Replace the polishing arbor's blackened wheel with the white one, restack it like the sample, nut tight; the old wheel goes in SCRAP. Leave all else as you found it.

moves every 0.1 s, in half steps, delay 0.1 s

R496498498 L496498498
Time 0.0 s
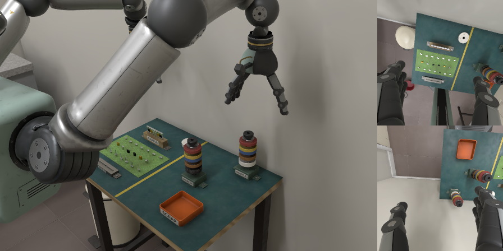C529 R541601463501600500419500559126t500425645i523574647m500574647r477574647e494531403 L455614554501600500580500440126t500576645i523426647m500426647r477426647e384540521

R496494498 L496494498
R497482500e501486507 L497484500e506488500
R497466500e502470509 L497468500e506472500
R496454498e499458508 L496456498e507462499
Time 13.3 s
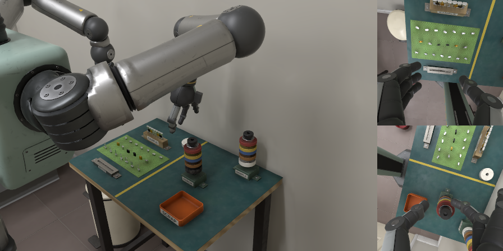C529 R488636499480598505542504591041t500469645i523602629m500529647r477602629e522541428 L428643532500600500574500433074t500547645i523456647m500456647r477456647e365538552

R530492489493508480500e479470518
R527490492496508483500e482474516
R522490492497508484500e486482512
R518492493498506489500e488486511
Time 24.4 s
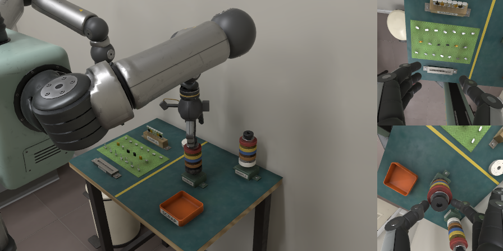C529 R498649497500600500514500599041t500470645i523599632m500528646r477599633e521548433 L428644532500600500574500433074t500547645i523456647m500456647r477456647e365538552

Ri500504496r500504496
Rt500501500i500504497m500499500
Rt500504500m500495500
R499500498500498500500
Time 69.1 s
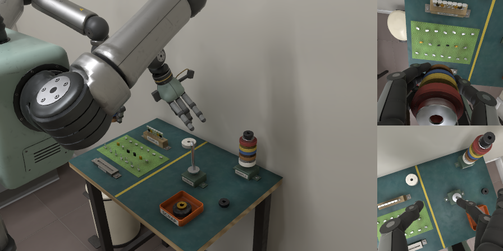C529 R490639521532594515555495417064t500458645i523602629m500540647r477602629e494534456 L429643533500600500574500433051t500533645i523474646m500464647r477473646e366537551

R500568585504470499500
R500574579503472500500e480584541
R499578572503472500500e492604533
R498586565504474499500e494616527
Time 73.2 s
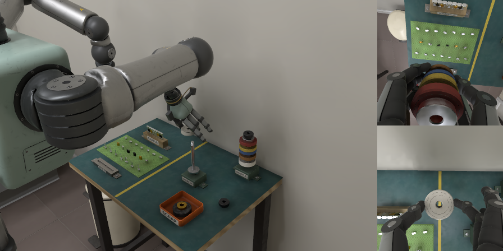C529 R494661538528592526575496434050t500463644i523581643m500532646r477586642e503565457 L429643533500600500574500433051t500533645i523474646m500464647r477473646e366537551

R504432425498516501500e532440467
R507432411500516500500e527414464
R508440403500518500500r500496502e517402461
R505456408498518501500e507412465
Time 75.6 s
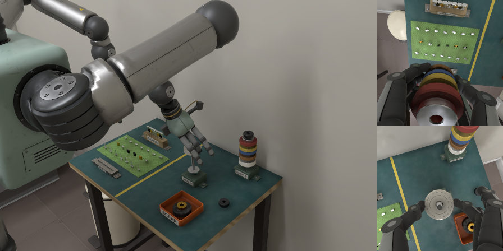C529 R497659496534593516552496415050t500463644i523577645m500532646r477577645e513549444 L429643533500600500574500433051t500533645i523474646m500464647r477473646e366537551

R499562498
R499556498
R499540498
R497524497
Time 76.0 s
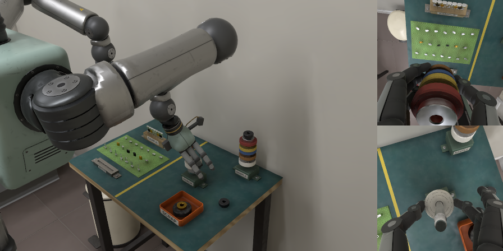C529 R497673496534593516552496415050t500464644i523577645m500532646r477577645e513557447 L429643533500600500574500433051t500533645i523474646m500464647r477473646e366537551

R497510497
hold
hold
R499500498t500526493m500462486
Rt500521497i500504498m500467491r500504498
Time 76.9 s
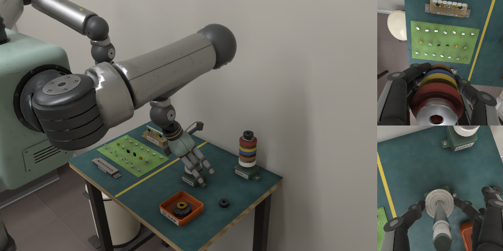C529 R497675496534593516552496415066t500455649i523591638m500538651r477591638e513559447 L429643533500600500574500433051t500533645i523474646m500464647r477473646e366537551

Rt500478496m500528495r500509492
Rt500490497
Rt500495498i500504496
R499496496t500498499i500503497m500499500
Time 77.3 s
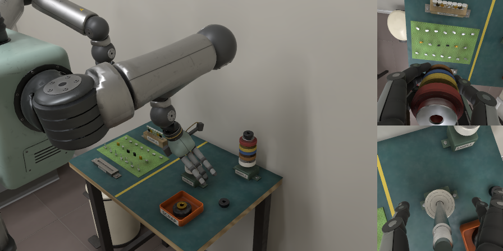C529 R497675496534593516552496415126t500427646i523600632m500573647r477601630e513559447 L429643533500600500574500433051t500533645i523474646m500464647r477473646e366537551

R492488491t500503499m500495500
R484480488t500507499m500491500r500501500e496480501
R477474477498502501500t500510499m500490499
R475474469498508504500t500510499m500489499
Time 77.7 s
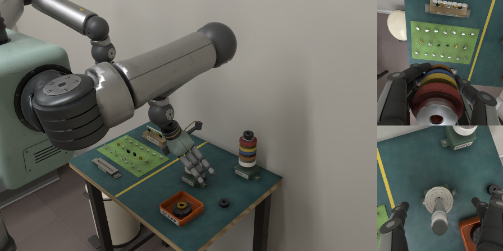C529 R494672494534593516552496415117t500431646i523599632m500566647r477603628e512555447 L429643533500600500574500433051t500533645i523474646m500464647r477473646e366538551

R479486457497516508500t500509500m500489500
R487500445493522514500t500507500m500489500
R490510440493526517500t500506500m500489500
R493514440495528518500t500506500m500488499
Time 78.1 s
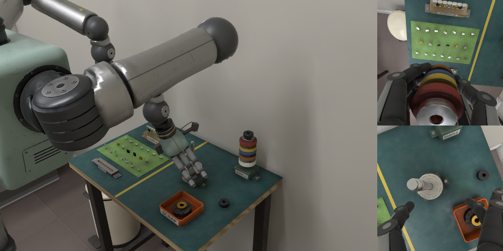C529 R490670484528596509541497409095t500441645i523599632m500553647r477603629e516555443 L429643533500600500574500433051t500533645i523474646m500464647r477473646e366538551

R494514439496530520500t500507499m500488494
R496514440497530518500t500508500m500488490
R496516440497528518500t500509500m500489487
R497516442497528518500t500509498m500490489
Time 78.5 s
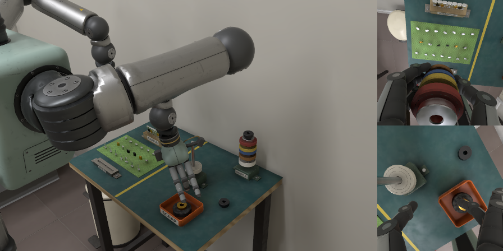C529 R489674472516599501520498402072t500448645i523599632m500538640r477603629e523559432 L429643533500600500574500433051t500533645i523474646m500464647r477473646e365538551

R497516444499528520500t500509494m500496493
R496514447500526518500t500509491m500496497
R496512459501518513500t500509489m500497499
R498506473501512507500t500510488
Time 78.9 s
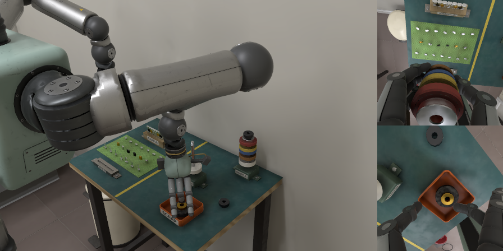C529 R488677460502600499501499400054t500459639i523599632m500530631r477603629e530563419 L429643533500600500574500433051t500533645i523474646m500464647r477473646e365538551

R499502487t500510491
R499500496t500506500i500503498m500493498r500499501
Rt500496503i500504497m500499500r500499500
Rt500498499
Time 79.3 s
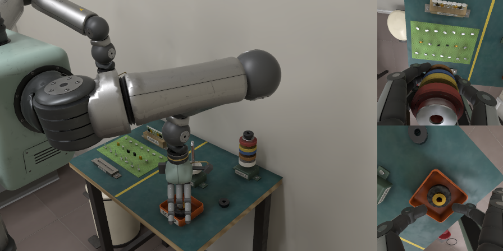C529 R488678458500600499497499400039t500469630i523600632m500526630r477603629e530564416 L429643533500600500574500433051t500533645i523474646m500464647r477473646e366538551

R499500498t500501498
R499508498t500504497e498498507
R499516498r500504496e498506507
R500528500
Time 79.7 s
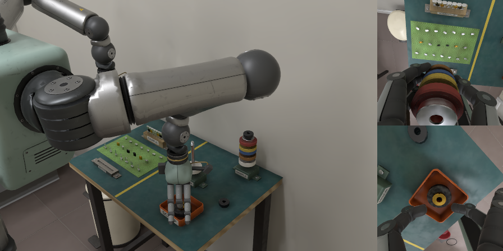C529 R488679458500600499497499400041t500469629i523601631m500527631r477598633e530564417 L429643533500600500574500433051t500533645i523474646m500464647r477473646e366537551

R499536498i500502498e500538500
R500530500500500500500t500501500e500538497
R499520498e503530492
hold
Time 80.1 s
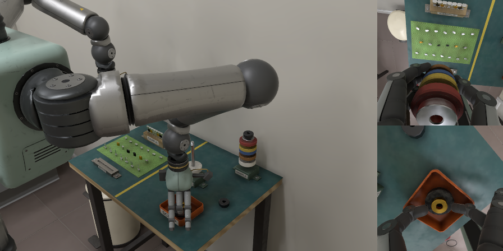C529 R488686458500600499497499400039t500470629i523601631m500527631r477598633e530571417 L429643533500600500574500433051t500533645i523474646m500464647r477473646e366537551

hold
hold
Rt500502500i500502498m500498500
Rt500505500m500495500
Rt500509500
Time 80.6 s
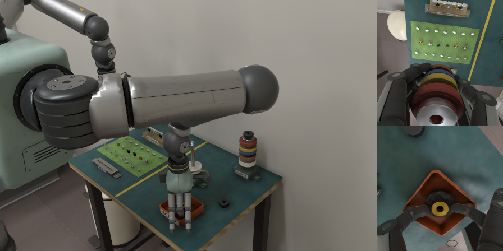C529 R488686458500600499497499400037t500471629i523600631m500526630r477598633e530572417 L429643533500600500574500433051t500533645i523474646m500464647r477473646e366537551

Rt500507500m500495500
Rt500503500m500495500
Rt500501500m500495500
Rt500497500m500499500
Rt500499499i500501499m500497498r500503497
Rt500502498i500497502m500494497r500499500
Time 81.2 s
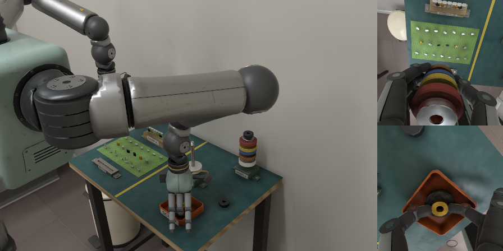C529 R488686458500600499497499400027t500476629i523600631m500521630r477598633e530572417 L429643533500600500574500433051t500533645i523474646m500464647r477473646e366537551

Ri500494505r500496503
Rt500505499i500493505m500493498r500495504
Rt500505499i500495504m500493498r500497502
Ri500496503r500498501
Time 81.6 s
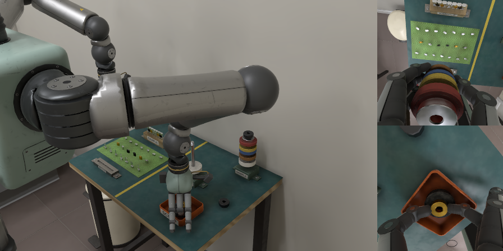C529 R488687458500600499497499400025t500476628i523593637m500519630r477591639e530572417 L429643533500600500574500433051t500533645i523474646m500464647r477473646e366537551

Rt500505499i500495503
Ri500497502m500492497r500496502
Rr500495503
R499492498i500498501r500494503
R499484498r500494503
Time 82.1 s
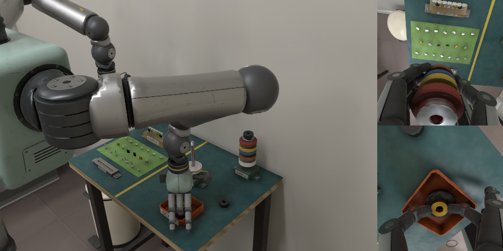C529 R488686458500600499497499400024t500477628i523589640m500519630r477586641e530571417 L429643533500600500574500433051t500533645i523474646m500464647r477473646e366537551

R499472498
R500462500i500497501r500495502
R502446509500496500500
R504436520500490500500i500497502r500496502
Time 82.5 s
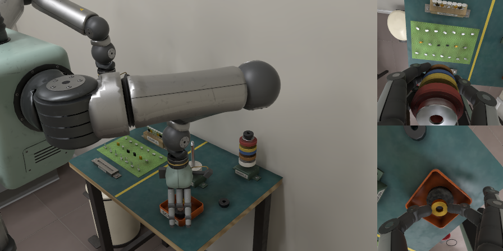C529 R488680459500600499498499400024t500477628i523585642m500519630r477580644e531566416 L429643533500600500574500433051t500533645i523474646m500464647r477473646e366537551

R511428543500480500500i500495502
R517426565500470500500
R520428578500464500500i500498501
R520432581499462498500i500498501e476448545
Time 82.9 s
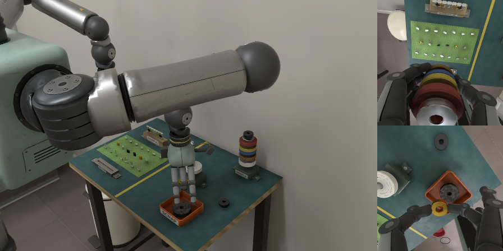C529 R491665470500600499515499401024t500477628i523579644m500519630r477578645e529556420 L429643533500600500574500433051t500533645i523474646m500464647r477473646e366537551

R519434579500464500500e471450546
R517438578500464500500
R518444575500466500500
R515458566500470500500
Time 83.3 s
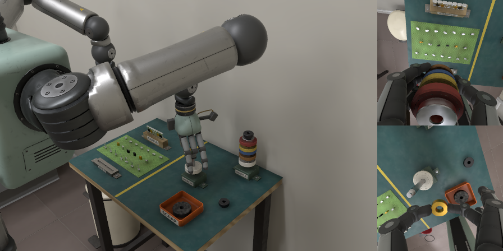C529 R495651487500600499542499409024t500477628i523578645m500519630r477578645e522546429 L429643533500600500574500433051t500533645i523474646m500464647r477473646e366537551

R511480543500480500500
R506500522500488500500
R502506506
hold
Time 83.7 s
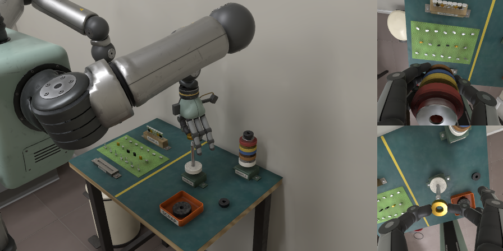C529 R497648496500600498554499416024t500477628i523578645m500519630r477577645e520545434 L429643533500600500574500433051t500533645i523474646m500464647r477473646e366537551

hold
hold
R500508500
R500518500
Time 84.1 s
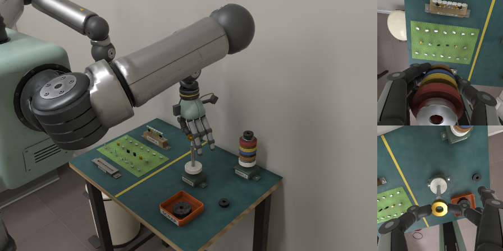C529 R497648496500600499554499416024t500477628i523578645m500519630r477577645e520546434 L429643533500600500574500433051t500533645i523474646m500464647r477473646e366537551

R500524500
R499526498
R499526498
R500528497502500499500
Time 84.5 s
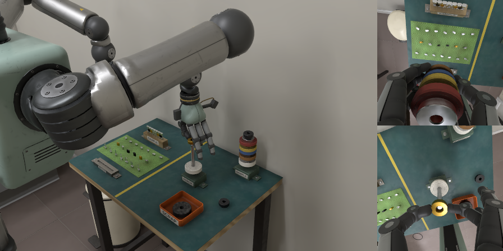C529 R497654497500600499554499416024t500477628i523578645m500519630r477577645e520549435 L429643533500600500574500433051t500533645i523474646m500464647r477473646e366537551

R500536497503500497500
R499544498505500493500
R499540498508500488500
R499528498511500485500
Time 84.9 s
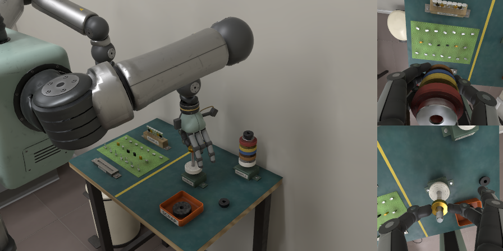C529 R498663497504600501554499416024t500477628i523578645m500519630r477577645e520554437 L429643533500600500574500433051t500533645i523474646m500464647r477473646e366537551

R499524498514500480500
R500524497519500473500
R499524498521500469500
R499524498521500469500
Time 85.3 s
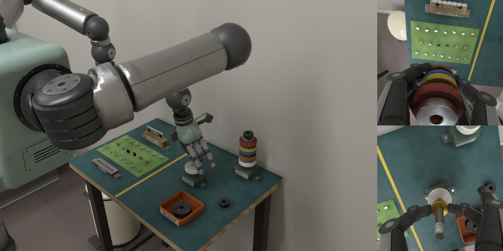C529 R498668497521597512553499415024t500477628i523578645m500519630r477577645e518557440 L429643533500600500574500433051t500533645i523474646m500464647r477473646e366537551

R499522498518500471500e473512536
R500520500514500477500e475514532
R500518500
R499518498503500495500
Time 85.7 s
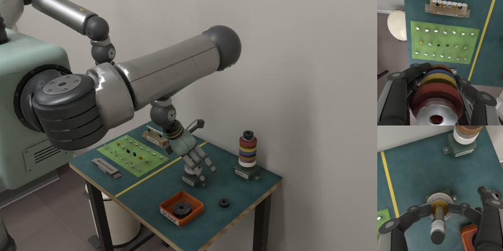C529 R498673497538590523553499415024t500477628i523578645m500519630r477577645e514560446 L429643533500600500574500433051t500533645i523474646m500464647r477473646e366537551

R499512498
hold
hold
Rt500502502i500501499m500493499r500502499
Rt500492510i500507496m500506510r500508496
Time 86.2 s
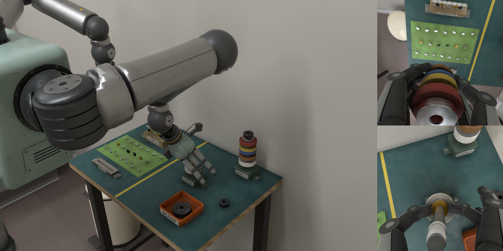C529 R498675497539589524553499415024t500478628i523578645m500519630r477578645e513561447 L429643533500600500574500433051t500533645i523474646m500464647r477473646e366537551

Rt500469519i500514492m500529518r500514492
R502504499498500501500t500453517i500518489m500549516r500518489 Li500514495r500516495
Rt500451513m500553511r500516489
R507526496t500459504i500512492r500512491
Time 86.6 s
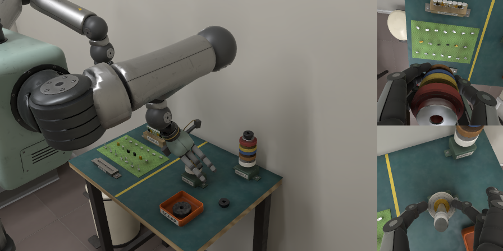C529 R497673497539589523553499415087t500445648i523594636m500550650r477594636e513560447 L428643532500600500574500433051t500533645i523475646m500464647r477473646e366537551

Ri500508493r500508493
Rt500491497i500506495r500505496
hold
R492486494t500502499m500497499
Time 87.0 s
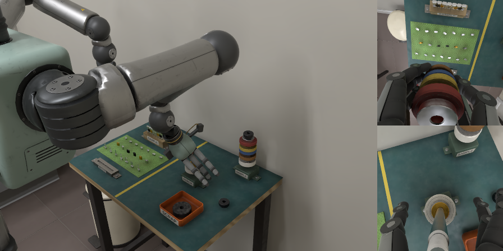C529 R498675497539589523553499415126t500426645i523602629m500574647r477603629e513561447 L429643533500600500574500433051t500533645i523475646m500464647r477473646e366537551

R486478491t500506500m500493500
R478466484t500509500m500491500 L506498498
R466450476t500510500m500490500 L513498491
R471448470500496503500t500510500m500489500 L527498482
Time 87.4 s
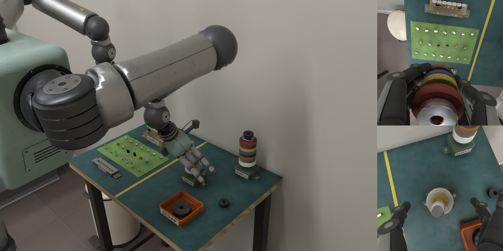C529 R494668494539589523553499415112t500435645i523603629m500564647r477603629e513557447 L430643532500600500574500433051t500533645i523475646m500464647r477473646e367537551

R488466468497488505500t500508499m500490499 L544496475
R511488464494482508500t500506499m500490499 L566496463
R530504461489476512500t500505500m500489500 L584498453
R540512457489470515500t500506500m500489500 L596498448e598498473
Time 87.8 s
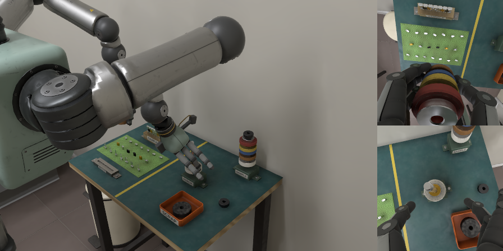C529 R494665487531592524563499423091t500443645i523603629m500552646r477603629e520553437 L443643525500600500574500433051t500533645i523475646m500464647r477473646e382537549

R543516458489468515500t500507500m500488500 L599498446e602500464
R540518460486470515500t500509500m500488500e545524408 L597496447e599504459
R541518462485470513500t500509500m500488500e535528419 L594496447e595510454
R542520463485468510500t500509500m500488500e524518434 L596498448e591514450
